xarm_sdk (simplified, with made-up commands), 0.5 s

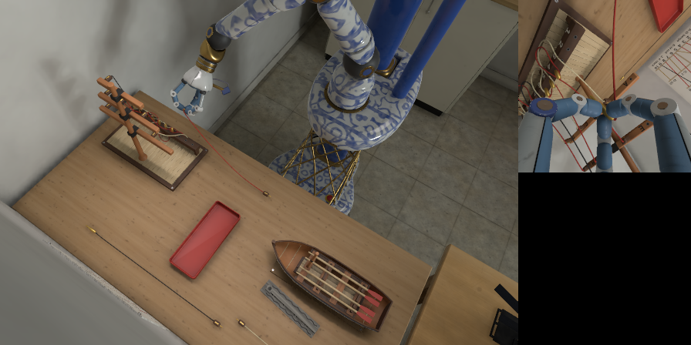R 474 -381 218, 69 -6 -72, 72 13 68, 7, tips 0 -12 132, 10 5 131, -10 5 131. Base. Camera 964 157 1152, -42 -22 -88, -55 84 6
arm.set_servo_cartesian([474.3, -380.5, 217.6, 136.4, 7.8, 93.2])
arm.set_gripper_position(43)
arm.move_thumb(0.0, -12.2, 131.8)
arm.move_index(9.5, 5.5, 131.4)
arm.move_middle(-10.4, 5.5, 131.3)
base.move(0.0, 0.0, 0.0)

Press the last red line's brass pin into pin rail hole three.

arm.set_servo_cartesian([485.3, -414.2, 128.0, 124.2, 0.6, 78.9])
arm.set_gripper_position(0)
arm.move_thumb(0.0, -11.9, 132.4)
arm.move_index(2.7, 5.0, 127.3)
arm.move_middle(-2.4, 3.5, 126.2)
